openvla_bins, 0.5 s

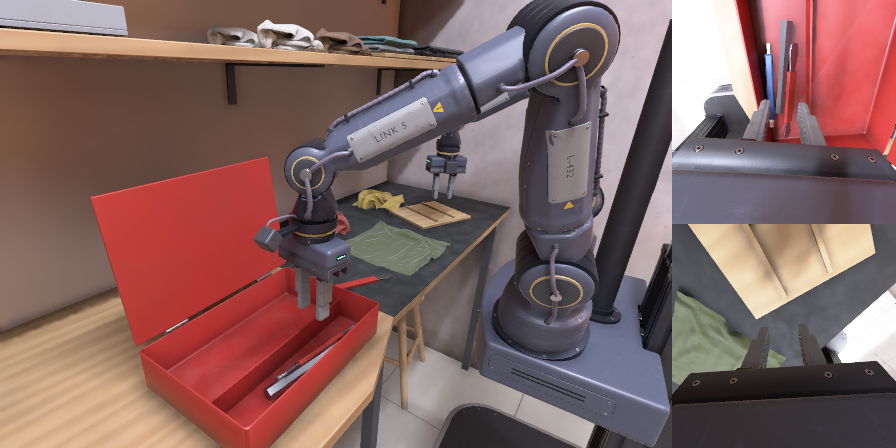R 334 -93 1192, -2 93 37, 99 -2 10, 34. L -36 128 598, -3 92 38, -71 -28 64, 33. Base. Camera 471, 2 -93 -38

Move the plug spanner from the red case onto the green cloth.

128 128 128 128 128 128 80 99 167 108 128 127 127 69 128 128 128
